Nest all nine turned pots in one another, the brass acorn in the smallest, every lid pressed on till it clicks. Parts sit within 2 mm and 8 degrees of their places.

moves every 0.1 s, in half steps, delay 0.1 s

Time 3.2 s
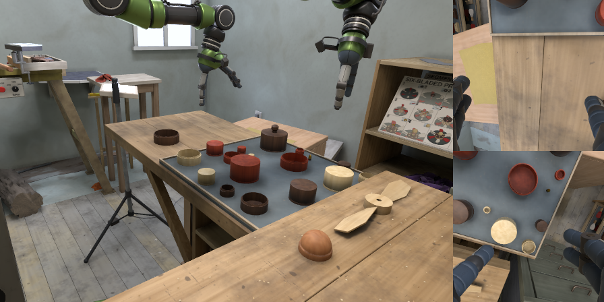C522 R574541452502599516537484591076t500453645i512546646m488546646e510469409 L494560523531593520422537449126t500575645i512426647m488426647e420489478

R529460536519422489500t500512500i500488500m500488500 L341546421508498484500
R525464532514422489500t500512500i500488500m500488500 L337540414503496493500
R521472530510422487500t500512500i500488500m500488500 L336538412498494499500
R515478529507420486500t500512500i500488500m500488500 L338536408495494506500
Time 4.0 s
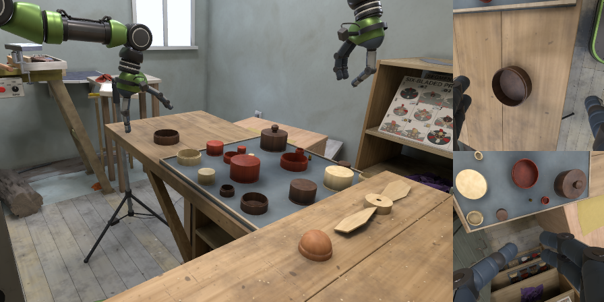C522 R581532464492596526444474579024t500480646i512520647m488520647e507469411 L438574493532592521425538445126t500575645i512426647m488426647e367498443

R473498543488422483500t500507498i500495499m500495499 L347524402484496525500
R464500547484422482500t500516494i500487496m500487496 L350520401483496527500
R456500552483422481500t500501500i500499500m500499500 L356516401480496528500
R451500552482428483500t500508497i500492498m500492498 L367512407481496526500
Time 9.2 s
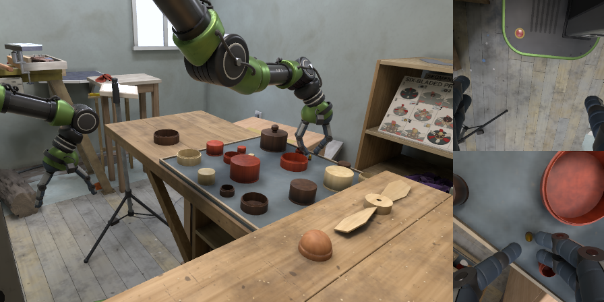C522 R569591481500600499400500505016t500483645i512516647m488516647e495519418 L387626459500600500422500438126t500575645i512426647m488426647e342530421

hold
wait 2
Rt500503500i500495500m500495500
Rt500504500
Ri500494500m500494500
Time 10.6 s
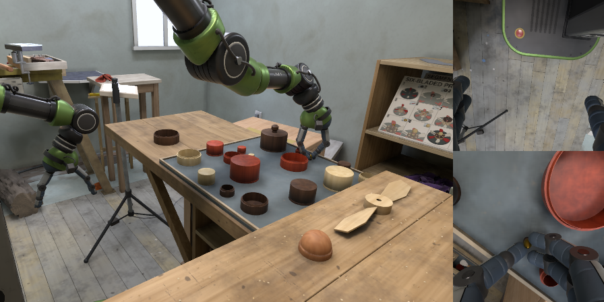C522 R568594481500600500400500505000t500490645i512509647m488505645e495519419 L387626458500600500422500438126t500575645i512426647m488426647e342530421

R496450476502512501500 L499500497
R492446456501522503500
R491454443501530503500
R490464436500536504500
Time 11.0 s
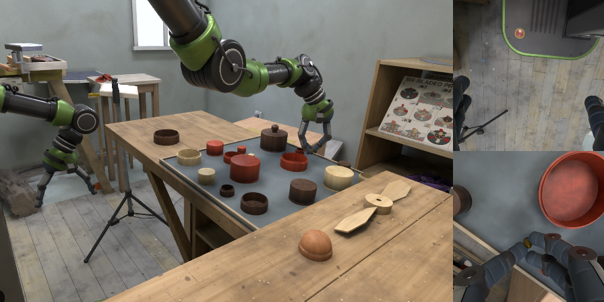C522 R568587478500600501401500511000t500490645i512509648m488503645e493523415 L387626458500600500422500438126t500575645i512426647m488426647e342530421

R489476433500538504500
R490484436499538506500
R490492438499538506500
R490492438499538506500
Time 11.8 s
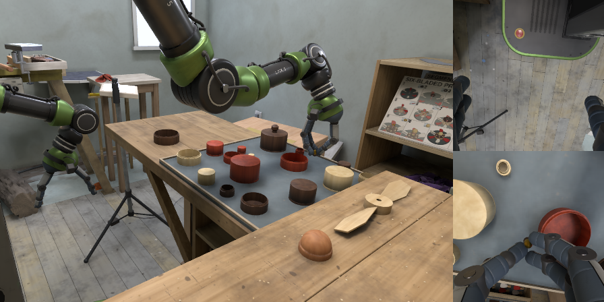C522 R565581456495600503416494553000t500490645i512509648m488503645e490530405 L387626458500600500422500438126t500575645i512426647m488426647e342530421

R489500433499538506500
R488506430497538505500
R489516433497534505500
R491528440497528505500
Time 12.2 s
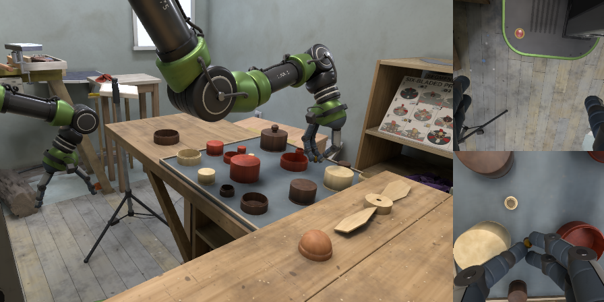C522 R563581445492600504431492572000t500490645i512509648m488503645e489533400 L387626458500600500422500438126t500575645i512426647m488426647e342530421

R493536459498518504500t500503499i500492496
R496536480
R496524494
R498510499
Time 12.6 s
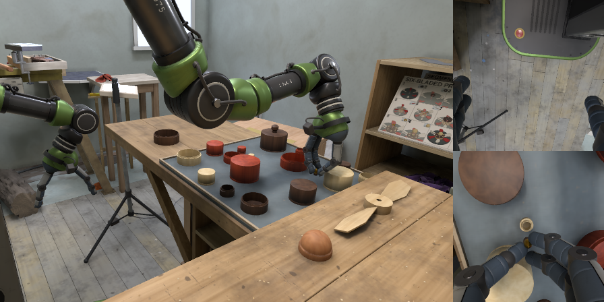C522 R562587437490599504441491580000t500490646i512508647m488503645e488534396 L387626458500600500422500438126t500575645i512426647m488426647e342530421

hold
hold
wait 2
R496500498
R493500497501500498500
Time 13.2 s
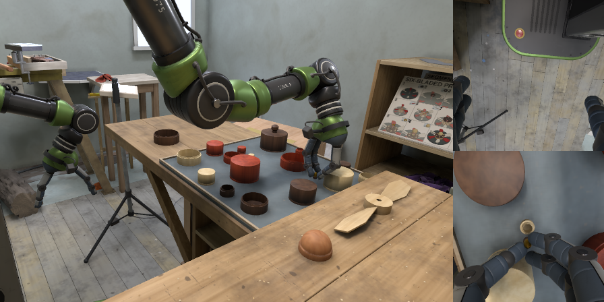C522 R562588437490599503441492580000t500490646i512508647m488503645e488534396 L387626458500600500422500438126t500575645i512426647m488426647e342530421

R489502495
R487502494
R487502494
R487502494
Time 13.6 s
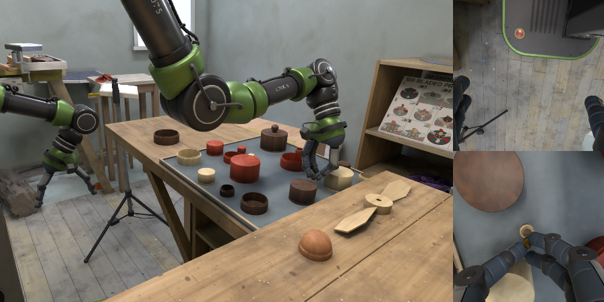C522 R560589436491600504441492580000t500490646i512508647m488503645e487535395 L387626458500600500422500438126t500575645i512426647m488426647e342530421

R489502495
R493504497
R496504498
R498506499
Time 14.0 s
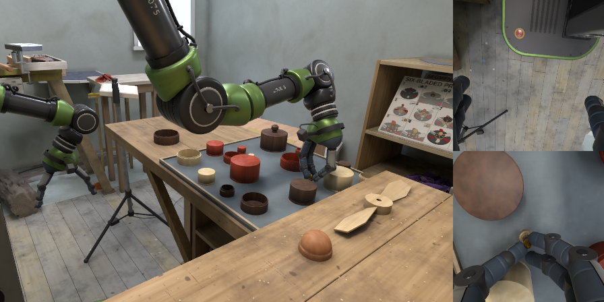C522 R559589435491600504441492580000t500490646i512508647m488503645e485536394 L387626458500600500422500438126t500575645i512426647m488426647e342530421

R499506497
R499506497
R499506497
R498506499
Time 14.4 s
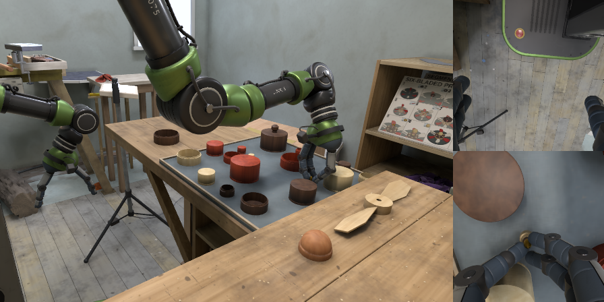C522 R559591435491600504441492580000t500490646i512508647m488503645e485536394 L387626458500600500422500438126t500575645i512426647m488426647e342530421

R498504499
hold
hold
R498500499
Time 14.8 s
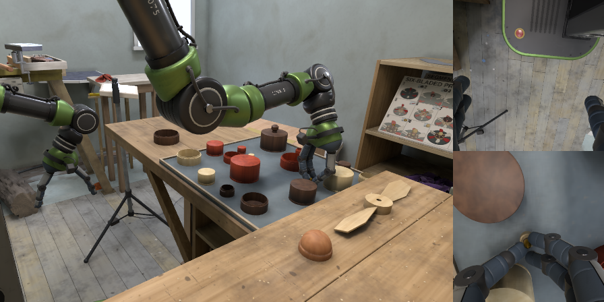C522 R559592435491600504441492580000t500490646i512508647m488503645e485536394 L387626458500600500422500438126t500575645i512426647m488426647e342530421

hold
hold
R499502502
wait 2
R498498499
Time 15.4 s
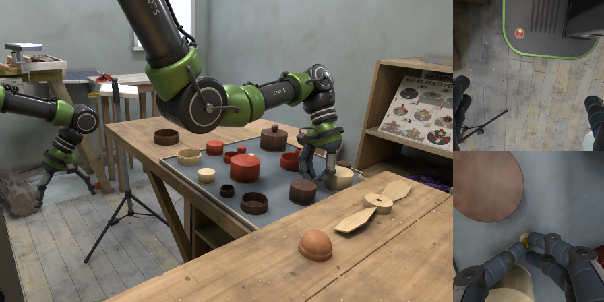C522 R559592435491600504441492580000t500490646i512508647m488503645e485536394 L387626458500600500422500438126t500575645i512426647m488426647e342530421

hold
hold
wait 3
Rt500503499i500496498
Rt500501500i500499500
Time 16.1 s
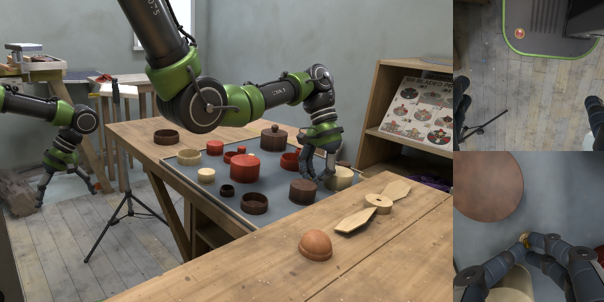C522 R559592435491600504441492580000t500490646i512508647m488503645e485536394 L387626458500600500422500438126t500575645i512426647m488426647e342530421

Rt500499500i500501500m500501500
Rt500497500i500502500m500503500
Rt500496500i500503500m500504500
Rt500494500i500506500m500508501
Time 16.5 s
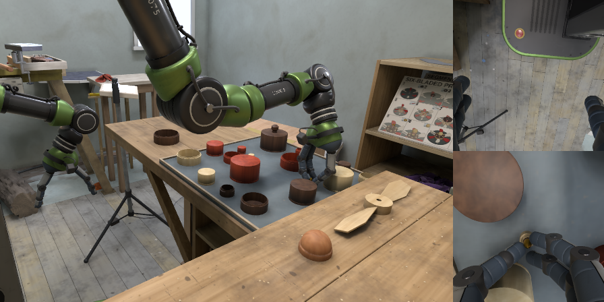C522 R559592435491600504441492580003t500488646i512510647m488504645e485536394 L387626458500600500422500438126t500575645i512426647m488426647e342530421

Rt500489499i500512499m500515501
Rt500492499i500510499m500514501
Rm500511501
Rt500498500i500503500
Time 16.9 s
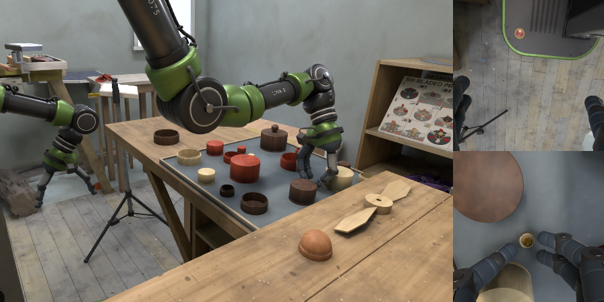C522 R559592435491600504441492580024t500478645i512520646m488517646e485536394 L387626458500600500422500438126t500575645i512426647m488426647e342530421

R498494499
R497478501
R489460510
R473446529499498497500
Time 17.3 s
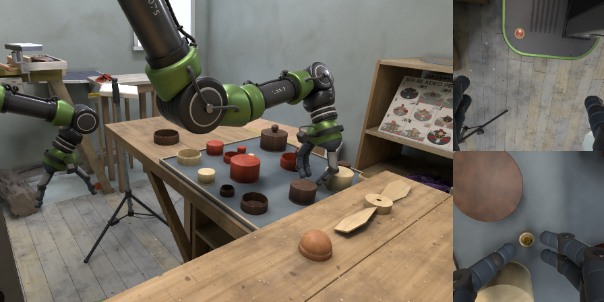C522 R558590436491600504441492580027t500477645i512521646m488521647e485536394 L387626458500600500422500438126t500575645i512426647m488426647e342530421

R451446552500496496500
R432458574498492495500
R421472589498492495500
R415484597498490495500
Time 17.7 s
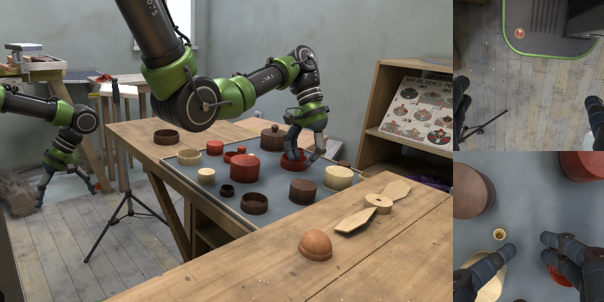C522 R550581445494600503438494578027t500477645i512521646m488521647e482537397 L387626458500600500422500438126t500575645i512426647m488426647e342530421

R414492599499490493500
R412496598499490493500
R413498596498492495500
R422498587497492496500
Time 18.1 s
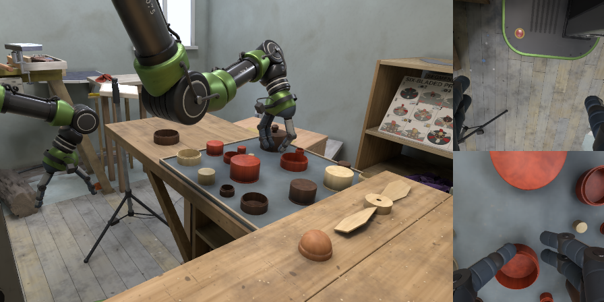C522 R535580463498600501433498575027t500477645i512521646m488521647e477536404 L387626458500600500422500438126t500575645i512426647m488426647e342530421

R435502573499494497500
R451506552
R467510533501498498500
hold
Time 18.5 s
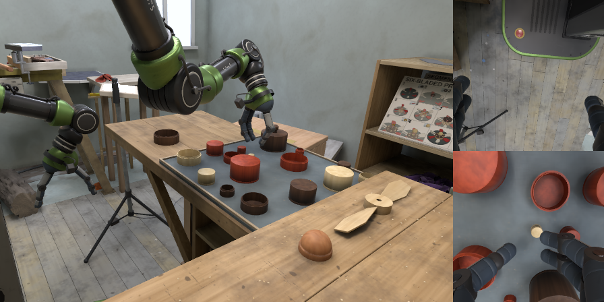C522 R524581475500600500431500573027t500477645i512521646m488521647e474533411 L387626458500600500422500438126t500575645i512426647m488426647e342530421

hold
hold
hold
hold
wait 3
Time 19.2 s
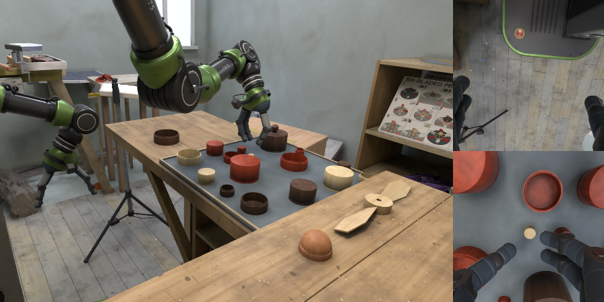C522 R523582477501600500431500572027t500477645i512521646m488521647e473533412 L387626458500600500422500438126t500575645i512426647m488426647e342530421

R501512498
R501526498
R501546498
R501556498499500502500
R499552497
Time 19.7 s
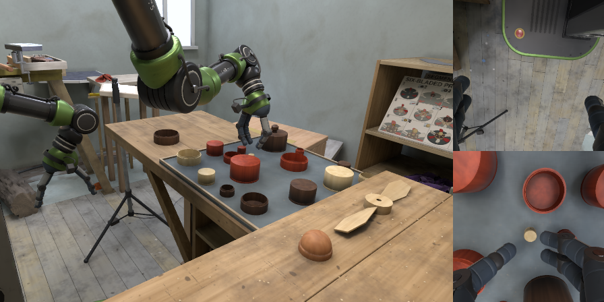C522 R523586477501600500431500572027t500477645i512521646m488521647e473533412 L387626458500600500422500438126t500575645i512426647m488426647e342530421

R498538499
R498520499
R499508497
hold
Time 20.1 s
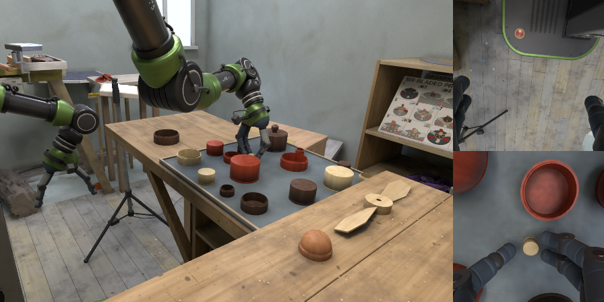C522 R523593477500600500431500572027t500477645i512521646m488521647e473533412 L387626458500600500422500438126t500575645i512426647m488426647e342530421

R499500497
hold
Rt500503500i500496500m500496500
Rt500504500m500495500
Rt500504500i500495500m500495500
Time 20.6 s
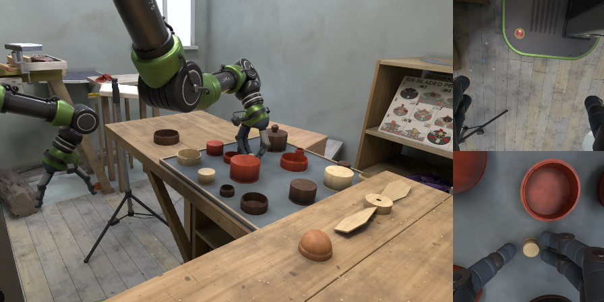C522 R523594477500600500431500572026t500478645i512521646m488521647e473533412 L387626458500600500422500438126t500575645i512426647m488426647e342530421

Rt500504500i500495500m500495500
Rt500504500i500495500m500495500
Rt500504500i500495500m500495500
Rt500504500i500495500m500495500
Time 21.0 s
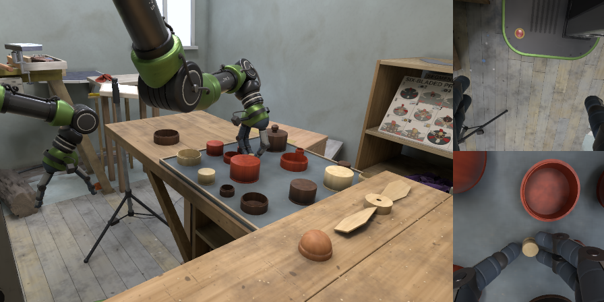C522 R523594477500600500431500572015t500483645i512515646m488515647e473533412 L387626458500600500422500438126t500575645i512426647m488426647e342530421

Rt500499500i500495500m500495500
Rt500503499i500498499m500498499
Rt500509496i500494497m500494497
Rt500516493i500491495m500491495
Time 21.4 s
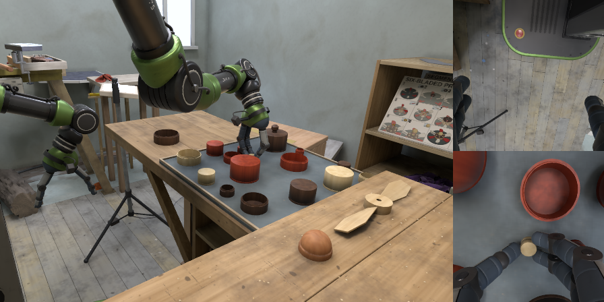C522 R523594477500600500431500572012t500483646i512512647m488511647e473533412 L387626458500600500422500438126t500575645i512426647m488426647e342530421

Rt500516493i500489495m500490495
R499496497t500514494i500488495
R502482496i500487495
R507466490500498500500m500491497
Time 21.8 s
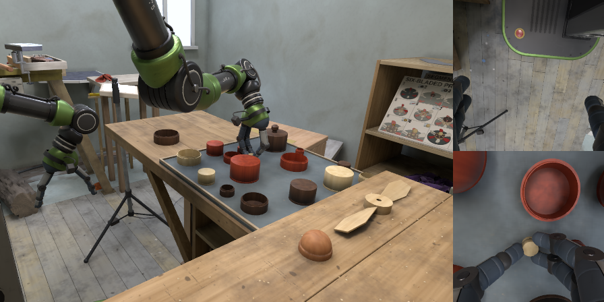C522 R523594477500600500431500572007t500487644i512513646m488509645e473533412 L387626458500600500422500438126t500575645i512426647m488426647e342530421

R524456467502494501500
R542460443502490501500
R562472419501488503500
R573484406501484503500
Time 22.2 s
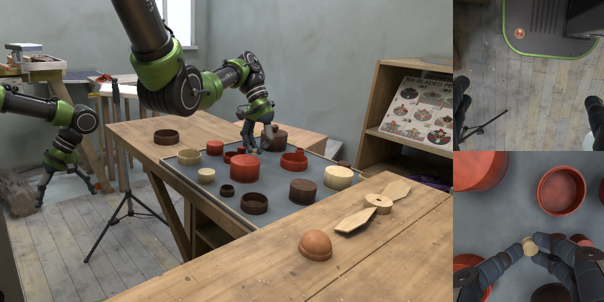C522 R527588472499600500429499570007t500487644i512513646m488510646e474534408 L387626458500600500422500438126t500575645i512426647m488426647e342530421

R580492401503482504500
R581496399504480502500
R581498399504480502500
R578498400502480501500
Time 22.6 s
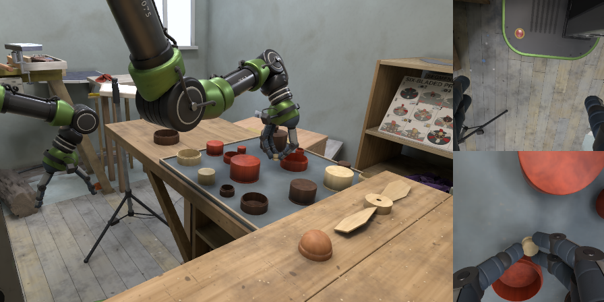C522 R540586456497600502422496562007t500487644i512513646m488510646e475538398 L387626458500600500422500438126t500575645i512426647m488426647e342530421

R572498408502484501500
R562500419502488501500
R549500439500492500500
R534498456500494500500t500512495i500486494
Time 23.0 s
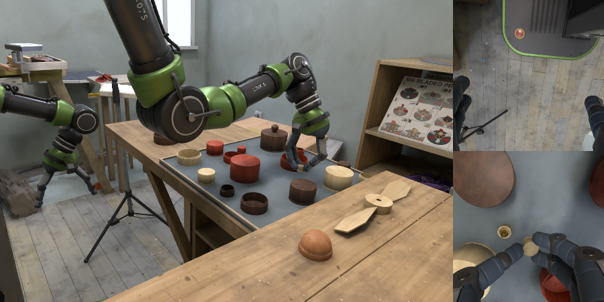C522 R554586439495600503416494554007t500487644i512513646m488510646e477540391 L387626458500600500422500438126t500575645i512426647m488426647e342530421

R518498475
hold
hold
hold
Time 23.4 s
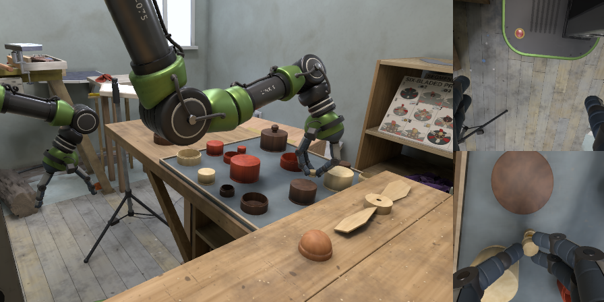C522 R558586434495600503415494552007t500487644i512513646m488510646e478540389 L387626458500600500422500438126t500575645i512426647m488426647e342530421

hold
hold
hold
R496498500
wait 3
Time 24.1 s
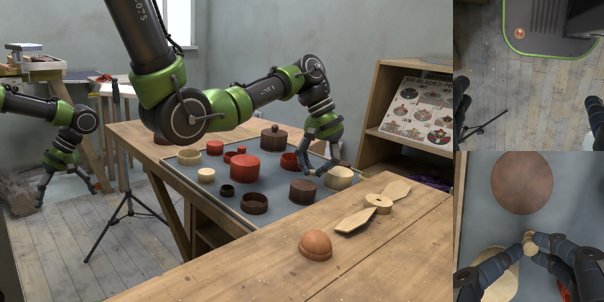C522 R558586434495600503415494552007t500487644i512513646m488510646e478540389 L387626458500600500422500438126t500575645i512426647m488426647e342530421

R498500499
R499502502504500502500
R498504504505500503500
R499506502
R498508499
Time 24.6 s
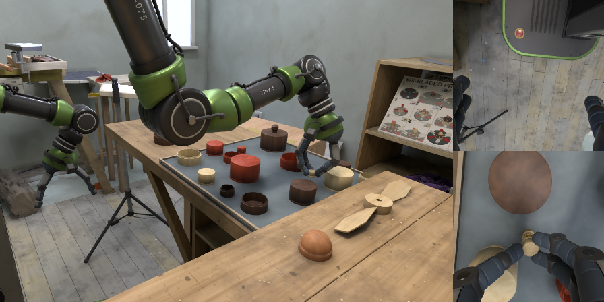C522 R558586434494600504415493552007t500487644i512513646m488510646e478540389 L387626458500600500422500438126t500575645i512426647m488426647e342530421

R498512499
R498512499
R498510499
R498508499
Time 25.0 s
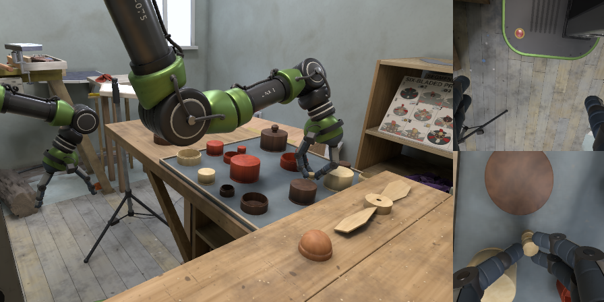C522 R558588434494600505415492551007t500487644i512513646m488510646e478540389 L387626458500600500422500438126t500575645i512426647m488426647e342530421

R498506499
R498508499
R498508499
R498506499
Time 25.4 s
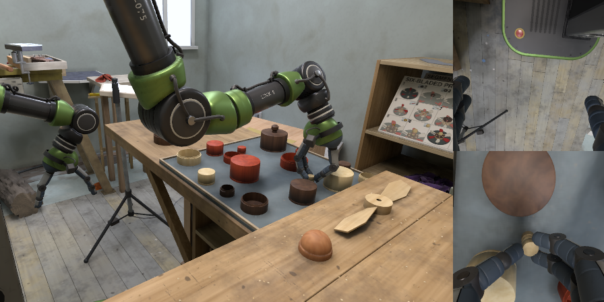C522 R558590434494600505415492552007t500487644i512513646m488510646e478540389 L387626458500600500422500438126t500575645i512426647m488426647e342530421

hold
R498500499
Rt500511496i500485494
hold
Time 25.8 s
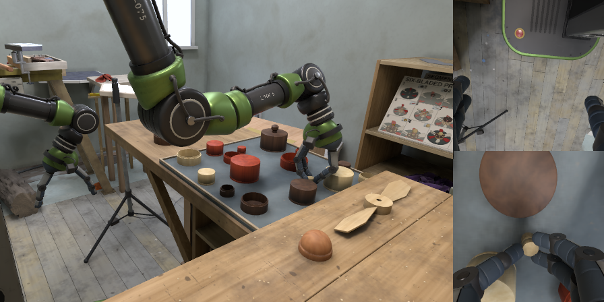C522 R558591435494600505415492552007t500487644i512513646m488510646e478540388 L387626458500600500422500438126t500575645i512426647m488426647e342530421

hold
R498502499t500519491i500481490m500486493
R498508499t500521490i500480490m500485493
R499514497i500479490
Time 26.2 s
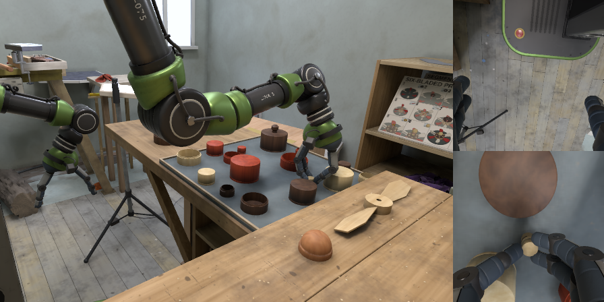C522 R558591435494600505415492551007t500486644i512512646m488509646e478540388 L387626458500600500422500438126t500575645i512426647m488426647e342530421

R499518497t500521490m500485493
R499518497
hold
hold
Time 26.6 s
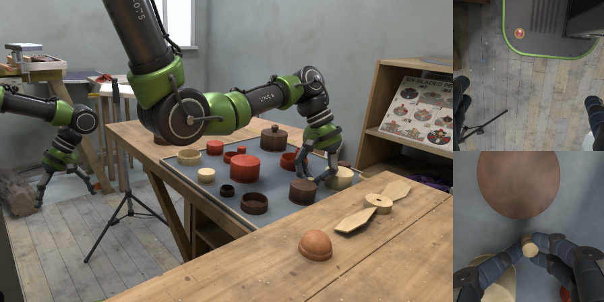C522 R558592435494600505415492551006t500487644i512512646m488508645e478540388 L387626458500600500422500438126t500575645i512426647m488426647e342530421

R498510499
R497486501t500518492i500482491m500487494
R499460506500498500500t500516493i500483492m500489495
R501444527500488500500t500515494i500484493m500490496
R505438551500478500500t500514494
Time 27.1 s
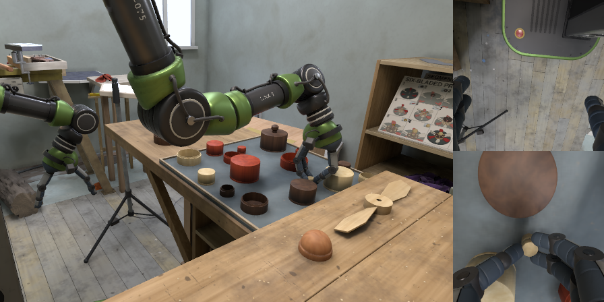C522 R558590435494600505415492551007t500487644i512512646m488508645e478540389 L387626458500600500422500438126t500575645i512426647m488426647e342530421

R503452570500470500500t500514495m500491496
R505466580500464500500i500485493
R506482580501462498500t500513495m500491496
R507490579501462498500
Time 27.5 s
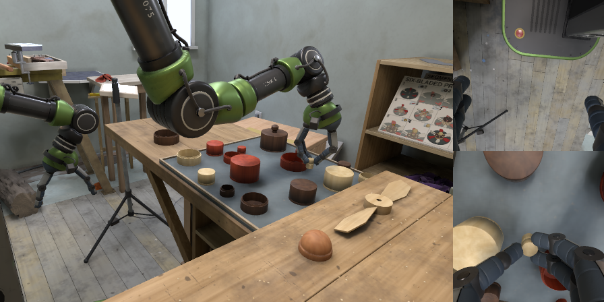C522 R559581446493600504407492537007t500486645i512512646m488509646e482538394 L387626458500600500422500438126t500575645i512426647m488426647e342530421

R504494575500462500500
R505494573500462500500i500486494m500492497
R505496573500460500500
R505498573501460498500
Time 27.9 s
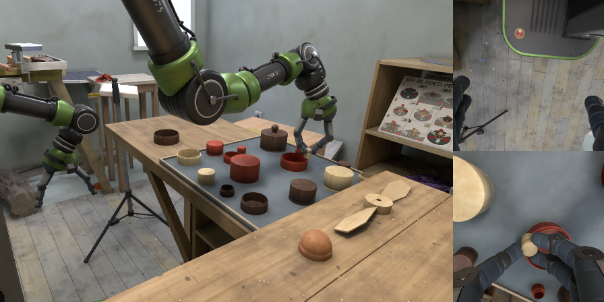C522 R560580459492600502401492514007t500486645i512512646m488509646e486534401 L387626458500600500422500438126t500575645i512426647m488426647e342530421

R506498576503460499500
R505498578503462499500
R506498580502462501500
R507500583502462501500
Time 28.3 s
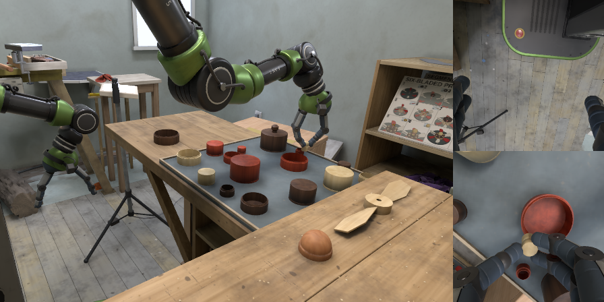C522 R562580473492600500401493490007t500486645i512512646m488509646e489529408 L387626458500600500422500438126t500575645i512426647m488426647e342530421

R507506583502466501500
R505514578502470501500
R503522559502480501500
R501524536501488498500
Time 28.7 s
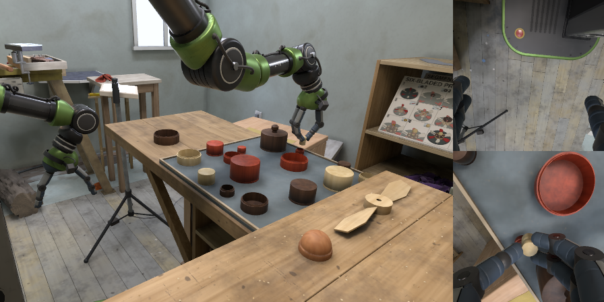C522 R563581488492600498405491469007t500486645i512512646m488509646e495520418 L387626458500600500422500438126t500575645i512426647m488426647e342530421

R500518513
hold
hold
hold
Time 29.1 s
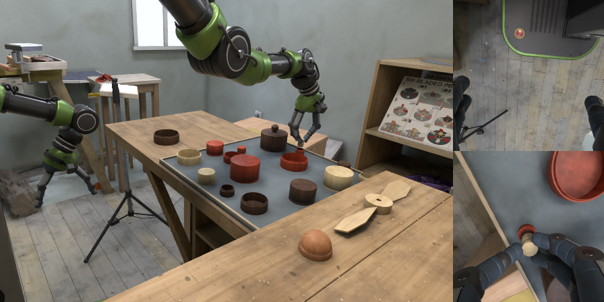C522 R563585493492600498407492464007t500486645i512512646m488509646e496516421 L387626458500600500422500438126t500575645i512426647m488426647e342530421

hold
hold
R498500499
R498504499504500497500
R496508498505500494500
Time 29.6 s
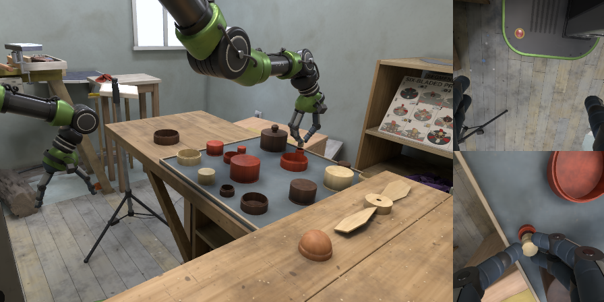C522 R563585493492600498407492464007t500486645i512512646m488509646e496516421 L387626458500600500422500438126t500575645i512426647m488426647e342530421

R497510496506500492500
R496508498
R498508499
R500506500
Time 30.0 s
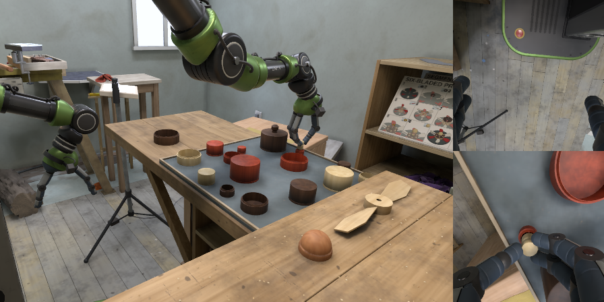C522 R563587492496600501407497464007t500486645i512512646m488509646e494519419 L387626458500600500422500438126t500575645i512426647m488426647e342530421

R501506498
R499506497
R499508497
R497510496
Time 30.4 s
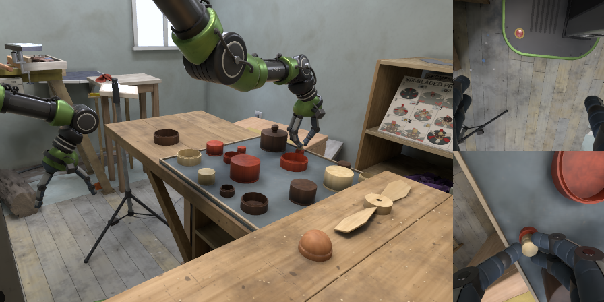C522 R563588493496600501407497464007t500486645i512512646m488509646e494519420 L387626458500600500422500438126t500575645i512426647m488426647e342530421

R499510497
R499508497
hold
R499502497
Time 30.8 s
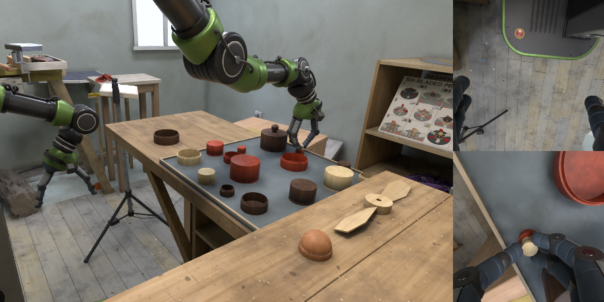C522 R563590492496600501407497464007t500486645i512512646m488509646e494519420 L387626458500600500422500438126t500575645i512426647m488426647e342530421

hold
R499500497
hold
Rt500513495i500487494m500493497
R499500497500498500500t500506498i500494498m500497499
Rt500499500i500500501m500501500
R499500497500498500500t500498500i500502500m500502500
